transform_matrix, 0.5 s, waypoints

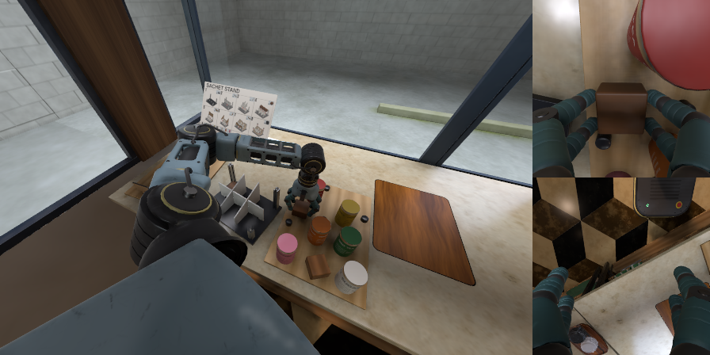R 342 -329 334, 0 0 -100, 0 100 0, 112, tips 19 -66 131, 19 66 131, -19 66 131, -19 -66 131. L 419 305 42, 1 0 -100, 55 -84 0, 52, tips 19 34 131, 19 -34 131, -19 -34 131, -19 34 131. Base. Head 55 45. Camera 99 67 570, 40 58 -71, 82 -57 0
right matrix: -1.000 0.000 -0.002 0.342 0.000 1.000 0.001 -0.329 0.002 0.001 -1.000 0.334; gripper: 0.112; thumb: 0.019 -0.066 0.131; index: 0.019 0.066 0.131; middle: -0.019 0.066 0.131; ring: -0.019 -0.066 0.131
left matrix: 0.836 0.549 0.005 0.419 0.549 -0.836 -0.001 0.305 0.004 0.004 -1.000 0.042; gripper: 0.052; thumb: 0.019 0.034 0.131; index: 0.019 -0.034 0.131; middle: -0.019 -0.034 0.131; ring: -0.019 0.034 0.131
base: 0.000 0.000 0.000
head: 0.961 0.786

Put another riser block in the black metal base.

right matrix: -1.000 0.000 -0.003 0.342 0.000 1.000 0.000 -0.329 0.003 0.000 -1.000 0.334
left matrix: 0.836 0.549 0.005 0.419 0.549 -0.836 -0.002 0.305 0.004 0.004 -1.000 0.042; gripper: 0.034; thumb: 0.019 0.022 0.129; index: 0.019 -0.015 0.127; middle: -0.019 -0.016 0.127; ring: -0.019 0.016 0.127
